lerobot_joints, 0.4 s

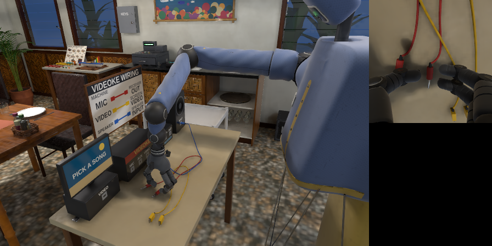R joints 95 13 -112 102 -66 -1 20, 686 87 25, 2 5 -100, -93 36 0, 32, tips 0 -30 159, 15 25 160, -15 25 160. Torso joints 680. Base. Camera 351 916 747, 22 -88 -42, -97 -23 -3
{"j1.pos": 94.9, "j2.pos": 12.7, "j3.pos": -111.7, "j4.pos": 102.0, "j5.pos": -66.2, "j6.pos": -1.0, "j7.pos": 19.7, "grip.pos": 21, "thumb_x.pos": 0.0, "thumb_y.pos": -29.7, "thumb_z.pos": 158.6, "index_x.pos": 15.2, "index_y.pos": 25.1, "index_z.pos": 160.1, "middle_x.pos": -15.2, "middle_y.pos": 25.0, "middle_z.pos": 160.1, "t1.pos": 679.6, "forward.pos": 0.0, "left.pos": 0.0, "turn_left.pos": 0.0}

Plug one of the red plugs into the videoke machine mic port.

{"j1.pos": 93.9, "j2.pos": 12.3, "j3.pos": -112.9, "j4.pos": 101.2, "j5.pos": -65.0, "j6.pos": -2.0, "j7.pos": 19.2, "grip.pos": 17, "thumb_x.pos": 0.0, "thumb_y.pos": -26.3, "thumb_z.pos": 157.2, "index_x.pos": 15.2, "index_y.pos": 22.4, "index_z.pos": 158.9, "middle_x.pos": -15.2, "middle_y.pos": 22.3, "middle_z.pos": 158.8, "t1.pos": 681.0, "forward.pos": 0.0, "left.pos": 0.0, "turn_left.pos": 0.0}
